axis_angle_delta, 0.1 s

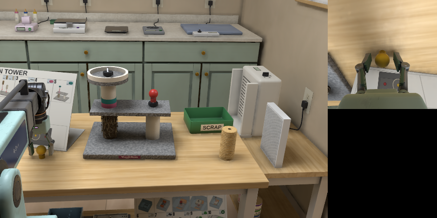R 688 35 747, 0 0 -100, 7 100 0, 58. Base. Camera -460 -279 1405, 91 -10 -39, -10 -99 3

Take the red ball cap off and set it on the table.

position: 0.0 0.0 1.3
base: 0.0 0.0 0.0
